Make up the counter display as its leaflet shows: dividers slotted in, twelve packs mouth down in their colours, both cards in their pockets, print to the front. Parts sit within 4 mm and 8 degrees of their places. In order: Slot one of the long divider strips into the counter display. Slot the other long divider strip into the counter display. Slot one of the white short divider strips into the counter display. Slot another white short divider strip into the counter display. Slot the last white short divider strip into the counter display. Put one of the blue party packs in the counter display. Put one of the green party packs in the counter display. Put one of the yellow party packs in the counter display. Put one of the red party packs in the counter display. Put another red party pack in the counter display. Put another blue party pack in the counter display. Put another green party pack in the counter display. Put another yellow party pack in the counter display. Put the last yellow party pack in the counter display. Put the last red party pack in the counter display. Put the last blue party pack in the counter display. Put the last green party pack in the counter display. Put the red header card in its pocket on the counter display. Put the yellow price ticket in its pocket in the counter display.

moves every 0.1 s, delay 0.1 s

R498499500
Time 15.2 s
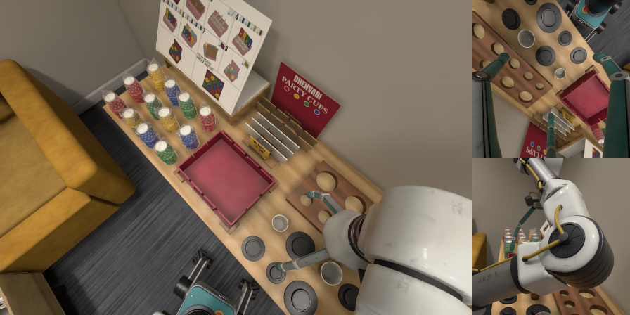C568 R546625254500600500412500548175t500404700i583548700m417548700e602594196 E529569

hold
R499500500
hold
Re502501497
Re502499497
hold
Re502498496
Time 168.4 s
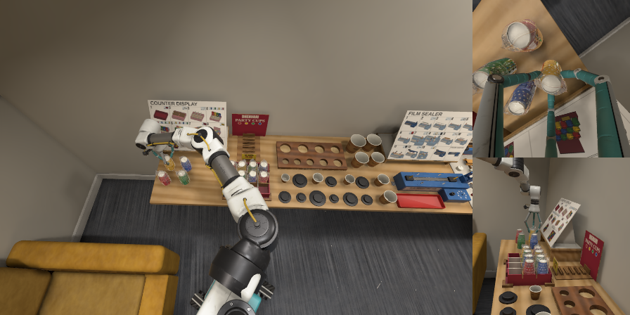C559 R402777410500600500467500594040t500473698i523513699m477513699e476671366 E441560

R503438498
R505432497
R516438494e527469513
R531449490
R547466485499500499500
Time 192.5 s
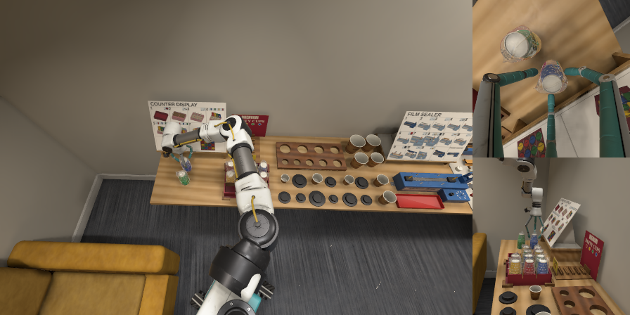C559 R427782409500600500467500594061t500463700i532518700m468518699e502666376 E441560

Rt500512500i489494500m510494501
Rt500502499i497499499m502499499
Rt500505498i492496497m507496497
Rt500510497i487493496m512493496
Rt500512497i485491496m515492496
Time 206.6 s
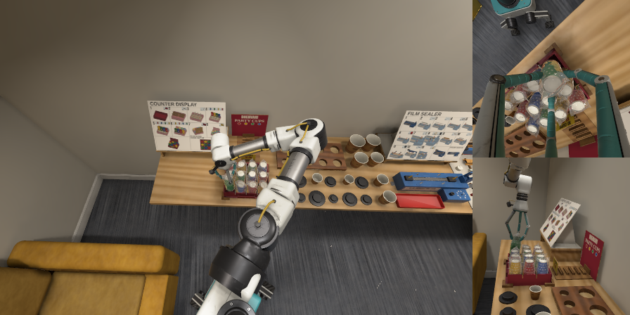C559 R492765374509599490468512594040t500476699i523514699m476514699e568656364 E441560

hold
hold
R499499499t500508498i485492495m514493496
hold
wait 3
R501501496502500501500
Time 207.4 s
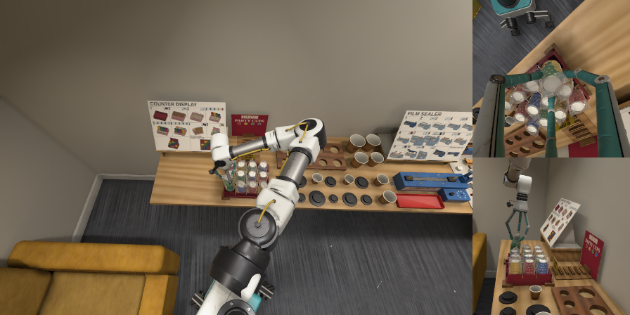C559 R492766374509599490468512594040t500475699i523514699m476514699e567656365 E441560

R500504495
R499507497502500501500
R497510500502500501500
R501518498505500503500
R506526492507500506500
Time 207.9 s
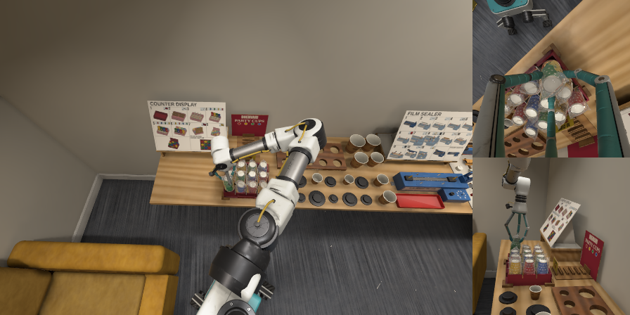C559 R491769374508599493467509594040t500475699i523514699m476514699e567656365 E441560

R510531488508500507500
R509530489507500507500
R505520493
R501510496
hold
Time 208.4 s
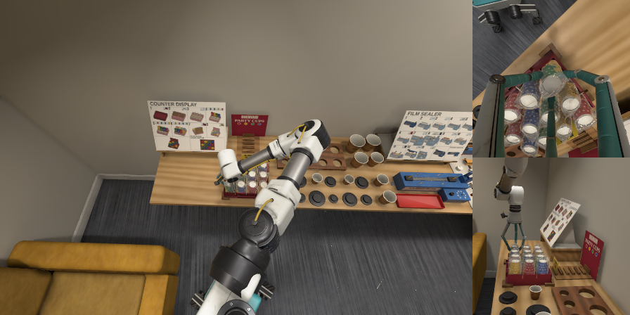C559 R493780372500600502467498594040t500475699i523514699m476514699e569656364 E441560

hold
hold
Rt500504499i493497498m507496498
R500498499t500499500i500500501m500500501
Ri501500500m499500500
Rt500498500i501501500m499501500
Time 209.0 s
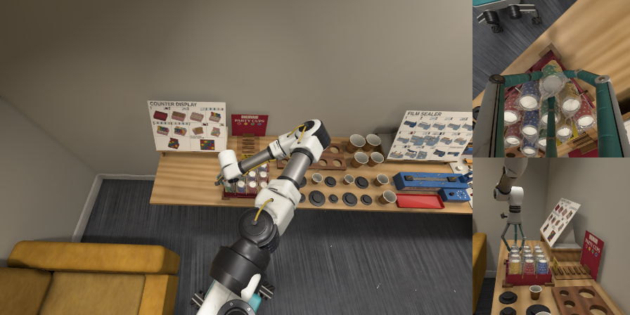C559 R493781372500600502467498594042t500474699i524514700m475514700e569656364 E441560

Rt500498500i501501499m499501499
Rt500497500i502501500m498501500
Rt500491500i507504500m493504500
hold
Rt500493500m496503500
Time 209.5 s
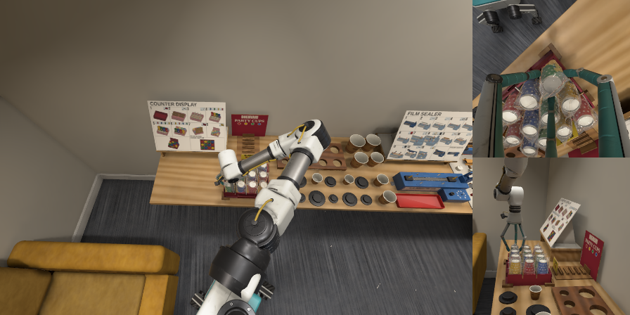C559 R493781372500600502467498594054t500467699i529517699m471517699e569656363 E441560

Rm499501500
R500493498
R501482498e511499491
R502469503
R505459512501500500500
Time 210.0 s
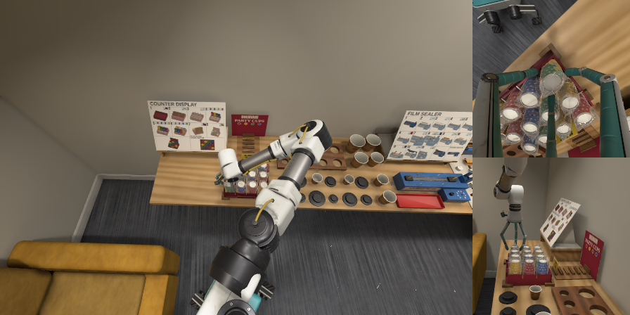C559 R493777371500600502467498594061t500463699i532519699m468519699e570656363 E441560

R509458526502502500500
R514465541504504500500
R517474552505506500500
R519480558506507500500e508500492
R519482559506507500500e506502494
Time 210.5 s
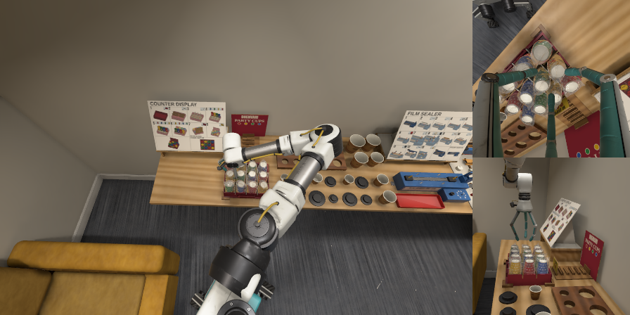C559 R498763387499600506472494596061t500463699i532519699m468519699e579654357 E441560

R520482560506507500500e504503497
R520482560506507500500e500501500
R519482560506507500500e497501502
R519482559506507501500e495501505
R519482559507507501500e494501505
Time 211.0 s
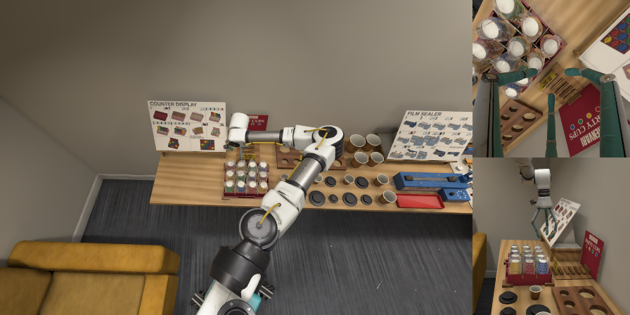C559 R506756414500599514482486597061t500463699i532519699m468519699e580655356 E441560

R519482559507507501500e492502506
R519482559507507501500
R519481559507507501500
R519481559507507501500
R520482558506507501500
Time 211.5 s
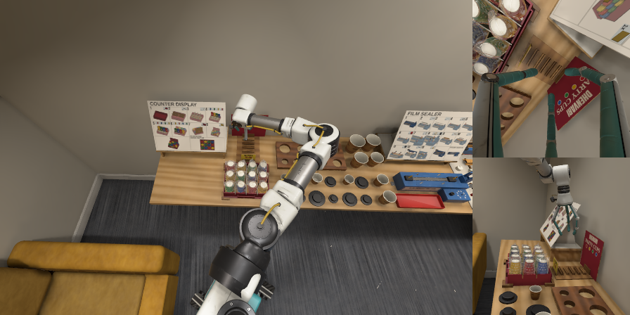C559 R514749441500597523492477597061t500463699i532519699m468519699e577655358 E441560

R519483556506507501500
R516485549506506501500
R512488537505504501500
R508491523504503501500
R504494510
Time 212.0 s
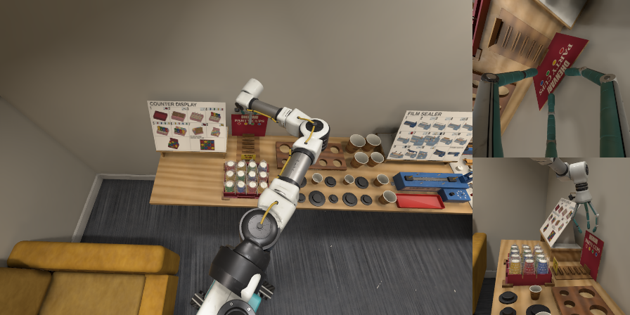C559 R521743463500596530501470596061t500463699i532519699m468519699e569655363 E441560

hold
hold
R500498498
hold
R502498499 B500501501
R506498499 B499502503
